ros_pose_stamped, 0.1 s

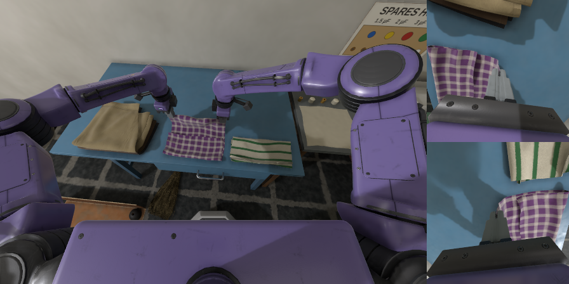R 545 -43 892, 11 -1 -99, -99 11 -11, 2. L 575 191 892, 11 -1 -99, 99 -10 11, 3. Base. Head 0 60. Camera 117 0 1435, 50 0 -87, 0 -100 0
right_pose: {position: {x: 0.5449, y: -0.0427, z: 0.8916}, orientation: {x: -0.667, y: 0.743, z: -0.042, w: 0.037}}
right_gripper: {position: 0.0025}
left_pose: {position: {x: 0.5753, y: 0.1912, z: 0.8922}, orientation: {x: 0.742, y: 0.668, z: 0.038, w: 0.041}}
left_gripper: {position: 0.0025}
base: {forward: 0.0000, left: 0.0000, turn_left: 0.000}
head: {pan: 0.000, tilt: 1.047}

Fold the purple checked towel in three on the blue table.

right_pose: {position: {x: 0.5232, y: -0.0395, z: 0.8973}, orientation: {x: -0.665, y: 0.741, z: -0.068, w: 0.060}}
right_gripper: {position: 0.0000}
left_pose: {position: {x: 0.5526, y: 0.1934, z: 0.8979}, orientation: {x: 0.740, y: 0.667, z: 0.060, w: 0.067}}
left_gripper: {position: 0.0000}
base: {forward: -0.0001, left: 0.0000, turn_left: 0.000}
